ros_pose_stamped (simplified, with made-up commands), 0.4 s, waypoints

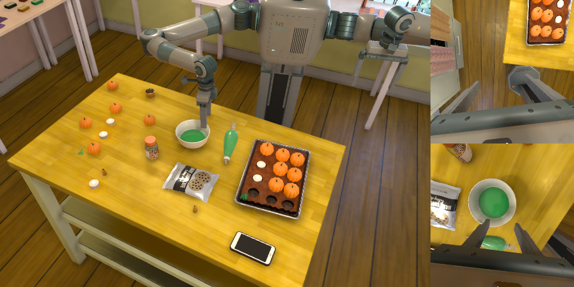R 527 -306 113, 1 1 -100, -100 0 -1, 71. L 429 325 323, 0 0 -100, 0 -100 0, 128. Base. Camera 1614 -67 1075, -70 -13 -71, -19 98 2
right_pose: {position: {x: 0.5266, y: -0.3057, z: 0.1133}, orientation: {x: -0.707, y: 0.708, z: 0.000, w: 0.004}}
right_gripper: {position: 0.0713}
left_pose: {position: {x: 0.4289, y: 0.3247, z: 0.3233}, orientation: {x: 1.000, y: 0.000, z: -0.001, w: 0.000}}
left_gripper: {position: 0.1280}
base: {forward: 0.0000, left: 0.0000, turn_left: 0.000}

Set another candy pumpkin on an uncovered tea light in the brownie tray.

right_pose: {position: {x: 0.5009, y: -0.4641, z: 0.1071}, orientation: {x: -0.706, y: 0.708, z: -0.001, w: 0.001}}
left_pose: {position: {x: 0.4289, y: 0.3245, z: 0.3233}, orientation: {x: 1.000, y: 0.000, z: -0.001, w: -0.001}}
base: {forward: -0.0001, left: -0.0001, turn_left: -0.001}
